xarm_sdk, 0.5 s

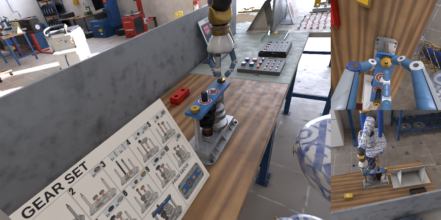R 505 -120 228, 1 0 -100, -95 33 -1, 29, tips 0 -22 146, 21 10 146, -18 13 146. Base. Camera 230 541 555, 56 -63 -54, -81 -57 -17
arm.set_servo_cartesian([505.2, -119.8, 227.8, -179.7, 0.2, -109.0])
arm.set_gripper_position(175)
arm.move_thumb(0.0, -22.4, 146.4)
arm.move_index(20.7, 9.5, 145.8)
arm.move_middle(-18.2, 13.4, 146.2)
base.move(0.0, 0.0, 0.0)

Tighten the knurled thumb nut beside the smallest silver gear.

arm.set_servo_cartesian([505.0, -119.7, 307.1, -179.7, 0.2, -109.1])
arm.set_gripper_position(247)
arm.move_thumb(0.0, -28.6, 146.2)
arm.move_index(25.0, 14.3, 146.6)
arm.move_middle(-24.8, 15.5, 146.2)
